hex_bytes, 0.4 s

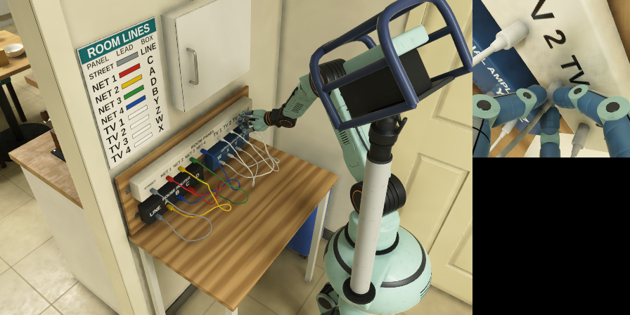R 20 991 1401, -70 51 51, 31 -43 85, 8, tips 0 -13 147, 9 5 146, -12 5 146. Base. Camera 1200, 0 64 76, 100 1 0

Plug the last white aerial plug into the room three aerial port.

7F48017D7800800800FFF800800800800800800800800800800800800
